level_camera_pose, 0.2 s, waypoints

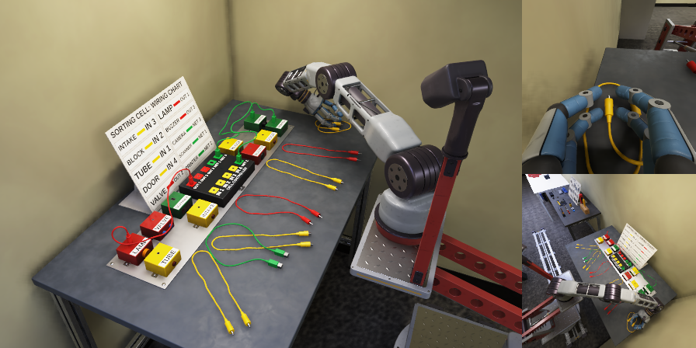R 293 902 1579, 81 54 -24, -29 0 -96, 19, tips 18 -17 147, 18 17 147, -18 17 146, -18 -17 146. Base. Camera 930, -1 60 80, 100 2 0
R573726645581554476471500404019t500500500i500500500m500500500r500500500 B500500500

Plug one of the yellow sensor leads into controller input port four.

R573726645581554476471500404009t500505500i500495500m500496500r500504500
